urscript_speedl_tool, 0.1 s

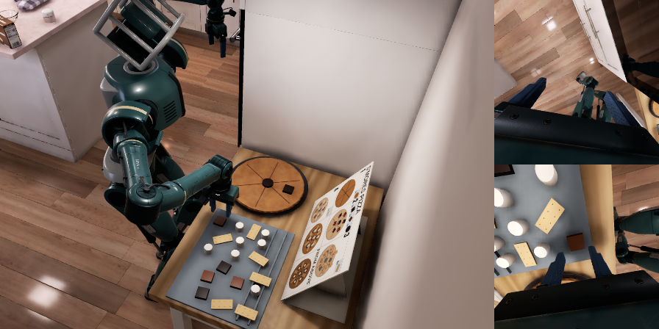R -56 1114 913, -1 100 0, -93 -1 38, 45. L -102 912 1639, 1 100 0, 45 0 -89, 110. Base. Camera 1176, 2 70 71, 100 -3 0

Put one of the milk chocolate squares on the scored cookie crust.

speedl(in_tool([0.031, 0.005, 0.100, 0.00, 0.00, 0.00]), a=5) # right
rq_move(150) # right
speedl(in_tool([0.000, 0.000, 0.000, 0.00, 0.00, 0.00]), a=5) # left
rq_move(0) # left
set_base([0.000, 0.000, 0.00])
